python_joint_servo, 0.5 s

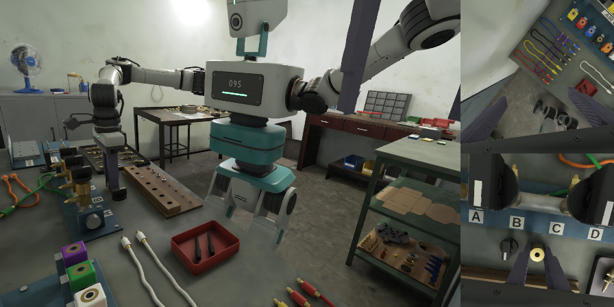R joints 96 37 -104 94 -86 79 -111, 489 -177 857, 0 0 -100, -22 -98 0, 27. L joints 145 49 -131 60 117 -110 40, 464 464 1175, 0 0 -100, 59 -81 0, 128. Torso joints 326. Base. Camera 811 461 1195, -78 -54 -32, -59 81 8
right.servo_j([1.673, 0.637, -1.822, 1.639, -1.501, 1.379, -1.938])
right.gripper.move(0.027)
left.servo_j([2.534, 0.847, -2.287, 1.052, 2.041, -1.924, 0.695])
left.gripper.move(0.128)
torso.move(0.326)
base.move(0.000, 0.000, 0.000)

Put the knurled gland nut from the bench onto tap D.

right.servo_j([1.769, 0.660, -1.802, 1.646, -1.424, 1.453, -2.007])
right.gripper.move(0.000)
left.servo_j([2.536, 0.848, -2.287, 1.054, 2.041, -1.924, 0.696])
